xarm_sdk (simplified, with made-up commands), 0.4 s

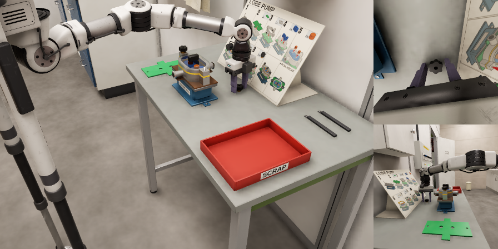R 830 -301 15, 0 0 -100, 99 -15 0, 44. Camera -76 -941 633, 56 58 -58, 70 -71 -3
arm.set_servo_cartesian([830.1, -300.8, 14.7, 179.8, 0.2, 81.5])
arm.set_gripper_position(337)

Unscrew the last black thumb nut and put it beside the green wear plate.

arm.set_servo_cartesian([829.5, -299.5, 44.1, 179.8, 0.2, 80.5])
